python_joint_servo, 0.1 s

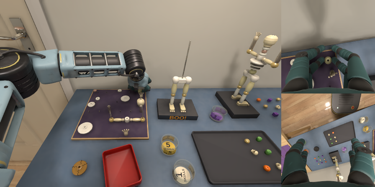R joints 162 45 -125 85 -45 116 125, 381 -281 298, 0 0 -100, 0 100 0, 112, tips 19 -66 131, 19 66 131, -19 66 131, -19 -66 131. L joints 113 40 -114 92 -106 64 -22, 637 212 35, 58 11 -81, 18 -98 0, 14, tips 19 15 131, 19 -15 131, -19 -17 132, -19 17 132. Torso joints 448. Base. Head 20 37. Camera 134 29 402, 75 27 -61, 34 -94 0
right.servo_j([2.835, 0.793, -2.187, 1.489, -0.788, 2.018, 2.176])
right.gripper.move(0.112)
right.move_thumb(0.019, -0.066, 0.131)
right.move_index(0.019, 0.066, 0.131)
right.move_middle(-0.019, 0.066, 0.131)
right.move_ring(-0.019, -0.066, 0.131)
left.servo_j([1.970, 0.698, -1.987, 1.612, -1.858, 1.117, -0.382])
left.gripper.move(0.014)
left.move_thumb(0.019, 0.015, 0.131)
left.move_index(0.019, -0.015, 0.131)
left.move_middle(-0.019, -0.017, 0.132)
left.move_ring(-0.019, 0.017, 0.132)
torso.move(0.448)
base.move(0.000, 0.000, 0.000)
head.move(0.346, 0.650)

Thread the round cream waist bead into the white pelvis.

right.servo_j([2.834, 0.792, -2.187, 1.488, -0.788, 2.018, 2.176])
left.servo_j([1.974, 0.696, -1.983, 1.606, -1.850, 1.122, -0.390])
left.gripper.move(0.015)
left.move_index(0.019, -0.016, 0.131)
left.move_middle(-0.019, -0.015, 0.131)
left.move_ring(-0.019, 0.016, 0.132)
